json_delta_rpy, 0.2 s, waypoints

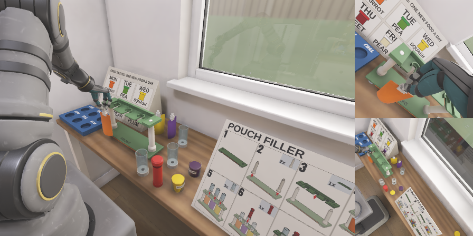R 410 377 181, -1 -1 -100, 100 -5 -1, 2, tips 13 31 105, 18 45 106, 4 46 105. Base. Camera 59 -275 532, 70 51 -51, 61 -79 4

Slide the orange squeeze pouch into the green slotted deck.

{"arm": {"position": {"x": 11.3, "y": 2.2, "z": -4.3}, "rotation": {"roll": 0.4, "pitch": -0.5, "yaw": 2.0}, "grip": 0.00, "thumb": {"thumb_x": 1.6, "thumb_y": 7.0, "thumb_z": -2.0}, "index": {"index_x": -0.4, "index_y": -4.4, "index_z": -1.4}, "middle": {"middle_x": 0.1, "middle_y": -2.4, "middle_z": -1.0}}}
